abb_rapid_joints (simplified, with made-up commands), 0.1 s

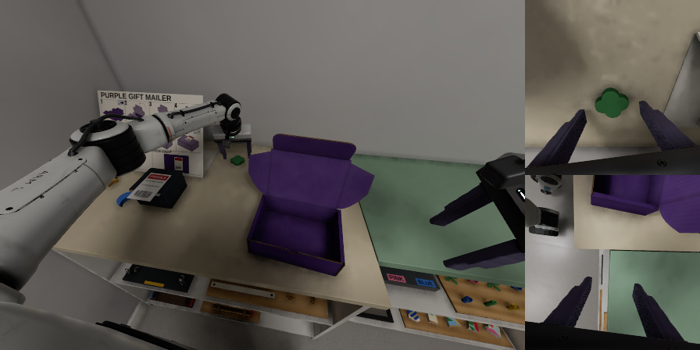R joints 99 66 -80 125 95 -98 -30, 395 -270 1022, 17 0 -98, 98 0 17, 70. L joints 85 25 -89 48 72 -70 -135, 713 284 895, 35 12 -93, -32 95 0, 91. Torso joints 355. Base. Head 15 42. Camera 151 22 1330, 72 19 -67, 26 -97 0
T_ROB_R: MoveAbsJ [98.9,65.9,-79.6,125.1,95.0,-97.9,-30.3], v10, fine, tool0;
T_ROB_R: g_MoveTo 70.4;
T_ROB_L: MoveAbsJ [85.1,24.9,-88.6,48.2,71.7,-70.5,-135.0], v10, fine, tool0;
T_ROB_L: g_MoveTo 91.3;
Set_torso [354.6];
Set_base [0.0,0.0,0.0];
Set_head [15.0,41.9];

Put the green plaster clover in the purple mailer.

T_ROB_L: MoveAbsJ [85.1,25.1,-88.7,48.6,71.5,-70.4,-134.7], v20, fine, tool0;
Set_base [-0.1,0.0,0.0];
Set_head [14.9,41.9];
